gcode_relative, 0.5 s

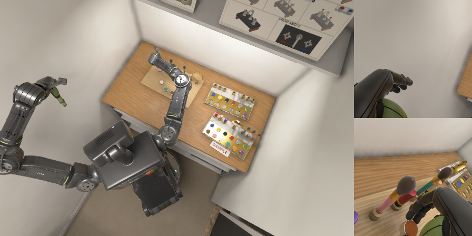R 524 -476 67, 0 0 -100, -43 -90 0, 24, tips 15 27 124, 24 65 124, 7 67 125, -10 40 60, -21 40 54. L 401 129 535, 0 -1 -100, -100 0 0, 96, tips 15 12 123, 21 -106 124, 4 -106 125, -13 -107 122, -28 -104 102. Base. Camera -180 -152 1304, 28 -15 -95, -48 -88 0

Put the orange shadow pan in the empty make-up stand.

T1 G91 G1 X-98.6 Y-41.8 Z7.4 A0.1 B-0.2 C20.0 S8.5
T1 M100 (thumb) 0.4 4.7 -0.6
T1 M100 (index) -0.9 -3.4 0.2
T1 M100 (middle) -0.6 -3.1 -0.1
T1 M100 (ring) 0.1 0.9 -2.5
T1 M100 (little) -0.5 1.3 -2.6
T2 G91 G1 X-0.3 Y-0.9 Z0.1
